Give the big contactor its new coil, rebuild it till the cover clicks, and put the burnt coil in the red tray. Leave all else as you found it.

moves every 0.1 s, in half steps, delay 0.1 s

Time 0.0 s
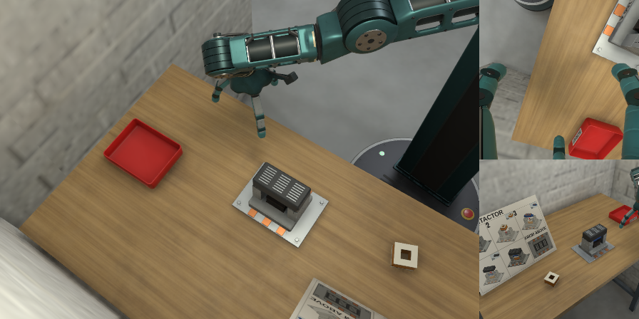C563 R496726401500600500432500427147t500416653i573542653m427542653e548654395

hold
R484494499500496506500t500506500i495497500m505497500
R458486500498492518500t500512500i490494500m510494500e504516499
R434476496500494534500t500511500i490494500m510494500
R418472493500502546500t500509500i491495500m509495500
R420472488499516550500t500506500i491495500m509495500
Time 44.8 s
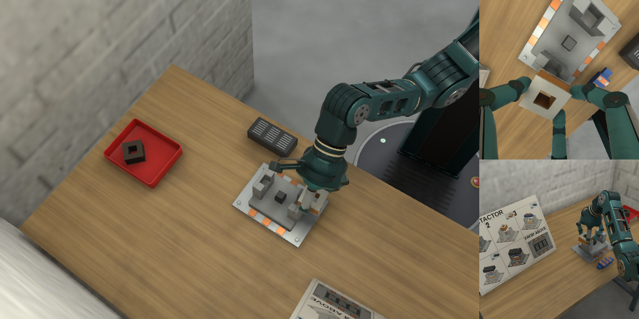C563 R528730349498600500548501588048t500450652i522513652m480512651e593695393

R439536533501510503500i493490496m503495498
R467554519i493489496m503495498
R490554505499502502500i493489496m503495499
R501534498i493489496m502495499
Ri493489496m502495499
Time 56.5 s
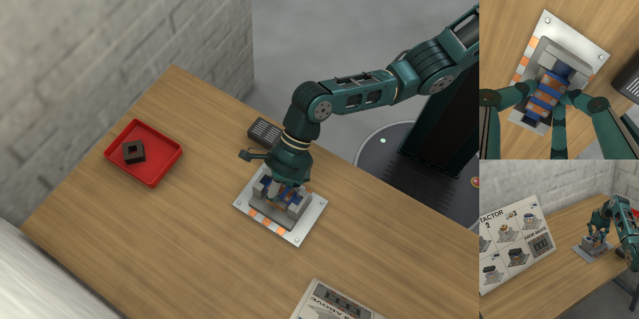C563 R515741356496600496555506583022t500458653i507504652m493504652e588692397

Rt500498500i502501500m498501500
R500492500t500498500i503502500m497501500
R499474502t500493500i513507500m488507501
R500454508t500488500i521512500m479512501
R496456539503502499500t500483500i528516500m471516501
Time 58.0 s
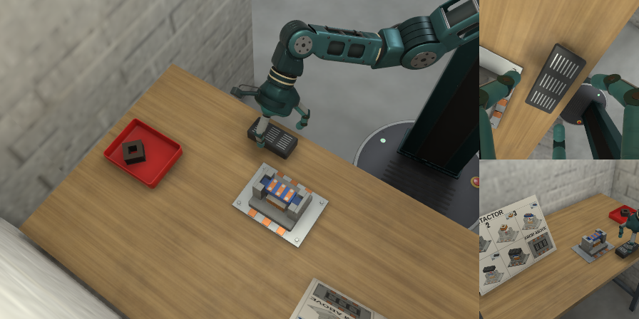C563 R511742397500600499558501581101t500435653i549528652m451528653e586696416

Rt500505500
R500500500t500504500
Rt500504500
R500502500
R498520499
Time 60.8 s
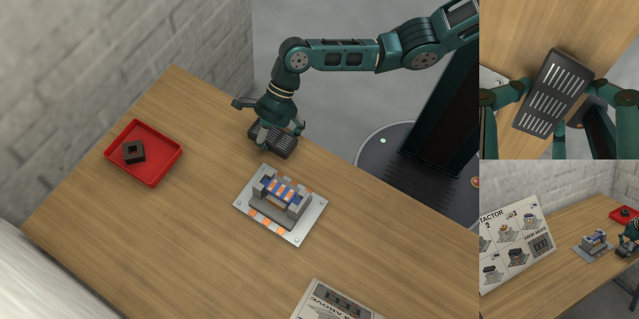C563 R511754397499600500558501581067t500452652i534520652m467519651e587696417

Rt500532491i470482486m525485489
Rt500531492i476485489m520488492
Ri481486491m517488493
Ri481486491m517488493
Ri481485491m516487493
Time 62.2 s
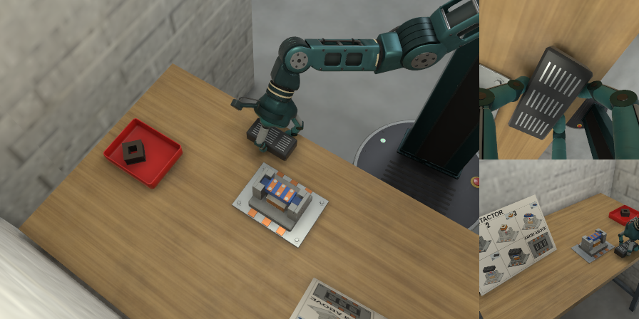C563 R511754397499600500558500581058t500450652i527516650m473516650e587696417

R502442486i486479491m512483493
R504424466i486479491m511483493
R506424441i487479491m511482493
R507438418497500501500i487479491m510482493
R511454405i488478491m510482493
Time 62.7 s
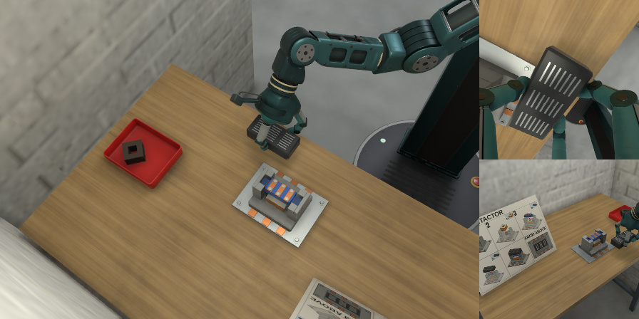C563 R511738388499600500558501581059t500450652i527516650m473516650e586695413

R512464401497498501500i488478492m509482494
R510466400i489478492m508482494
R510470402497498501500i489478492m508482494
R508482414i489478492m508481494
R508500435497500501500i489478492m507481494
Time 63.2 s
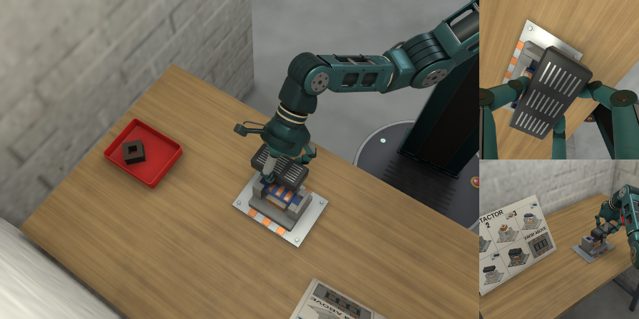C563 R514729363498600498557503582059t500450652i527516650m473516650e585691401

R506508462497500501500i489478492m507480494
R502506486i490478492m507480494
Ri490478492m506480494
Ri490478492m506480494
Ri489478492m506480494
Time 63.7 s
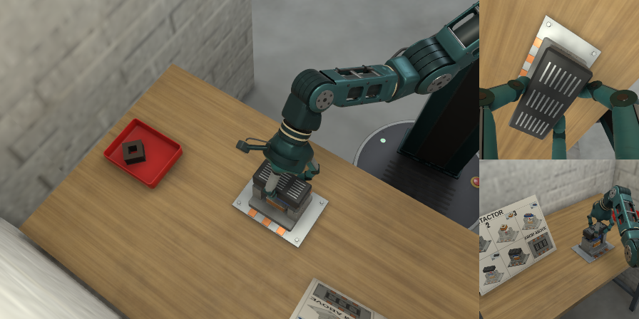C563 R514731356498600497557504582059t500450652i527516650m473516650e586689396

R500502500i489478492m506480494
R501508498i489478492m506480494
R500514500i489478492m506480494
R500518500i489478492m506480494
R500520500i489478493m506480495
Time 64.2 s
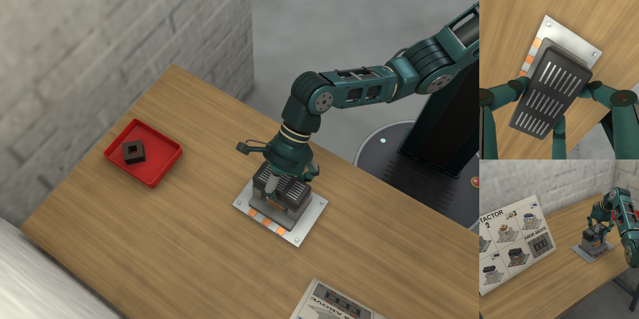C563 R514733356498600497557504582059t500450652i527516650m473516650e586690396

R502520501i489478493m506480495
R502524501i489478493m506480495
R502534501i489478493m506480495
R502530501i489478493m506480495
R502518501t500532492i476486488m523487490
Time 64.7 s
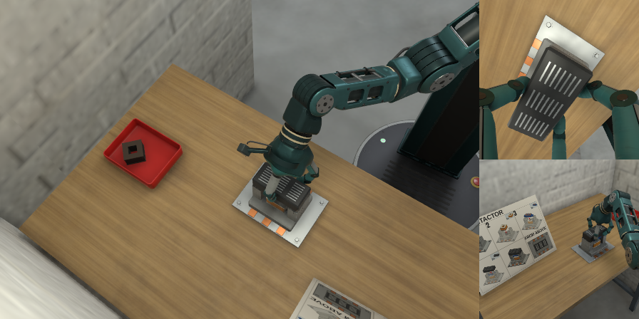C563 R514735356496600496557506582059t500450652i527516650m473516649e586690397

R499504502
R499494502
R501488503
hold
hold
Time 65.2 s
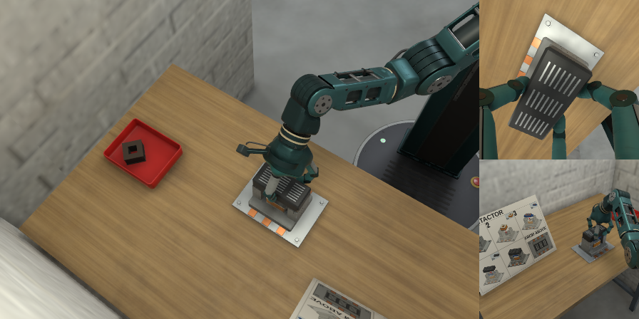C563 R514735356498600497557504582058t500449652i527515650m474515650e586691397

R500492500t500525495i482490492m517490493
R500494500t500509499i494496498m506497498
Rt500499500i501500500m499500500
R500498500t500499500i501501500
Rt500499500i502501500m499501500
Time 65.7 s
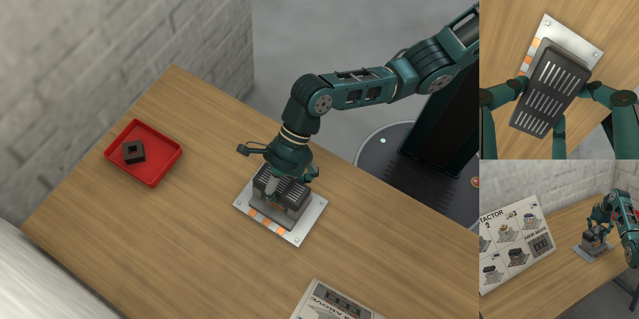C563 R514734356498600497557504582062t500447652i528516650m472516650e586690397

R500496500t500499500i502501500m498501500
R500478500t500495500i507504500m493504500
R500454500t500489500i520512501m480512501
R502428501t500486500i526515501m473516501
R505412506t500491500i518511501m481511501
R516412522t500498500m492505500
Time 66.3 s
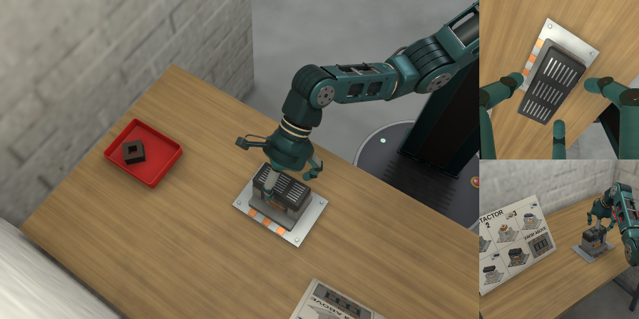C563 R514726356497600496557505582095t500436653i545526652m455526652e585688396

R526424537t500503500i501501500
R532450544t500504500
R529474541t500505500
R518492524
R506500508
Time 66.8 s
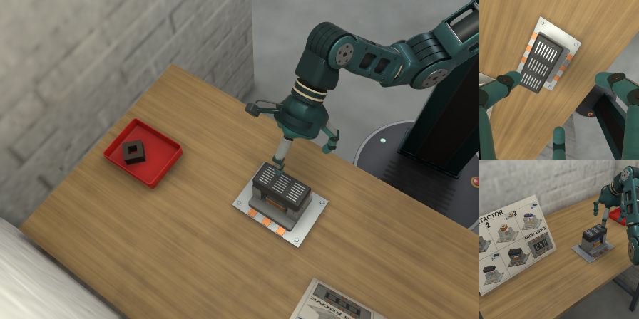C563 R520709364497600496557505582107t500437652i553531652m447531652e584689399

hold
R500500500
hold
hold
hold
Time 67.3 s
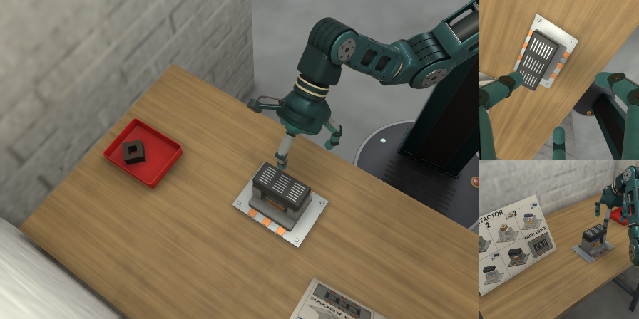C563 R521709365497600497557504582106t500439652i553531652m447531652e584689399

hold
hold
hold
hold
hold
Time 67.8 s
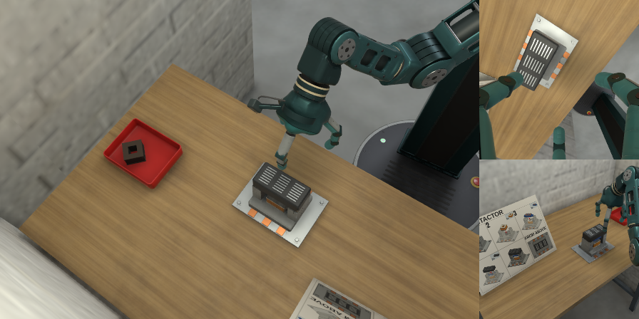C563 R521709365497600497557504582106t500439652i553531652m447531652e584689399

hold
hold
hold
hold
hold
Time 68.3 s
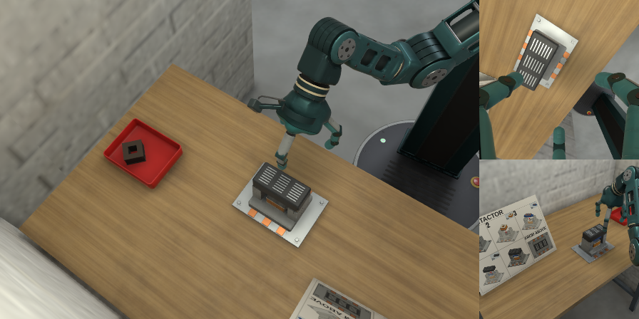C563 R521709365497600497557504582106t500439652i553531652m447531652e584689399

done
